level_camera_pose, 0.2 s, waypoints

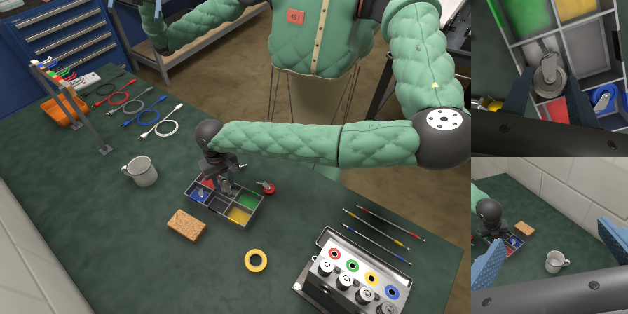R -313 278 789, -1 35 -93, -92 -37 -13, 110. L -102 711 484, 6 99 -12, -90 0 -43, 39. Camera 760, -7 76 64, 100 9 0
R422570447499535407408463487110 L475678371506599488410500457039

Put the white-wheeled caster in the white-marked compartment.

R422569447499535406408463487110 L474678371506599488410500457054
